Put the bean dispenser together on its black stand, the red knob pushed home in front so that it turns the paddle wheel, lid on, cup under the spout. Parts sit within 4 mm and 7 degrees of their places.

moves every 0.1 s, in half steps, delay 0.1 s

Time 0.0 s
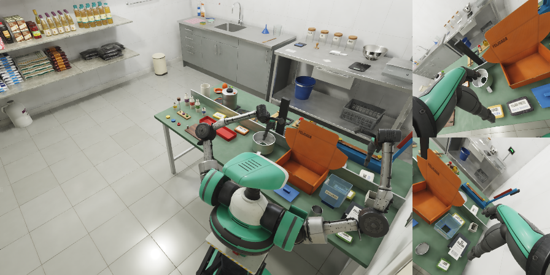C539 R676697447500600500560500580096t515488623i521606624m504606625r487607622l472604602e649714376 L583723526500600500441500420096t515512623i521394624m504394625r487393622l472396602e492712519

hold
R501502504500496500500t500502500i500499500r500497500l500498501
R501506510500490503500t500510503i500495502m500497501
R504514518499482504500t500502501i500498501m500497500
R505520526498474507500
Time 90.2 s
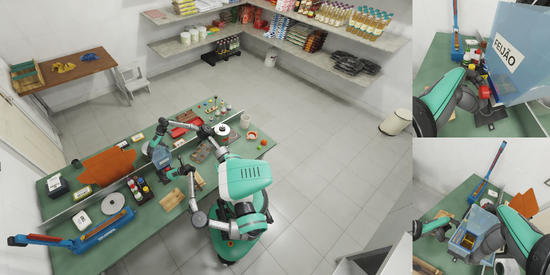C550 R420764435514597482424499435096t519481619i521612619m504611621r487611619l472610598e496763483 L429806425455567559578497563028t512475624i525431625m507432624r490457556l478458551e491782331

hold
R500498500500500500500
hold
hold
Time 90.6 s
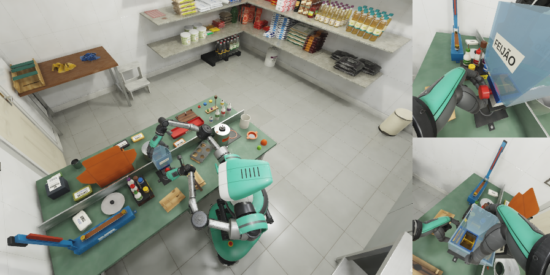C550 R420764435515597483424500435096t519481620i521612619m504611621r487611619l472610598e496763483 L429806425455567559578497563028t512475624i525431625m507432624r490457556l478458551e491781330

hold
Rt500538506i500481505r501495502l500498501 L500500497t507457480m499520492
R501500496496500502500t499515505i500492503m500497501r500498501l500499501 Lt505466487i497517495m499515494
Rt500499500i500501500m500501500r500501500l500501500 Lt502488498i499506499m499505499
Rt499499499i500501499m500501499r500501499l500501499 Lt501501500i500499500m499500500
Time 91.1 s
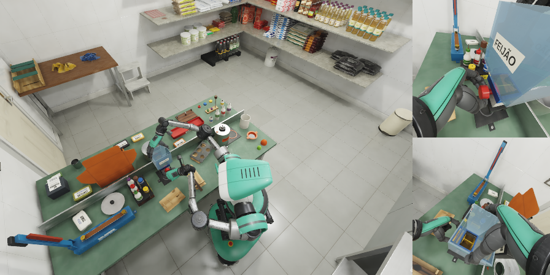C550 R420764435514597482424499435096t519481619i521613619m504612621r487611619l472610598e496764483 L429806424455567559578497563028t511475624i525431625m507431625r490457556l478458551e491781330

Rt499500499i500501499m500502498r500502499l500502498 Lt501501500i500499500m500499500
Rt497499499i500502498m500502498r500502498l500502498 L500500500t500501500i500498500m501498500
Rt500497498i500505497m500505497r500505497l500505496 Lt500501500i500498500m501498500
Rt501493495i500507495m500506497r500508494l499510490 Lt501506500i500495500m500495500r500501501l500501501
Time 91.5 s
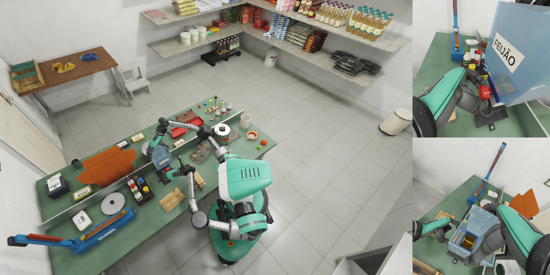C550 R420763435514597481424498435096t518478618i521615618m504614619r487614618l472611597e496764483 L429806424455567559578497563034t511478624i525429625m506429625r490457556l478458551e491781330

Rt498493495i500504498m500505498l499507493 Lt502509500i499492500m500491500r500500503
Rt496497497m500503499l499503497 Lt503506500i499494500m500493500r500501504l501502505
Rt497500500 Li499498500m500498500r500503505l501501503
Rm500501500 Lr500502506l501501506
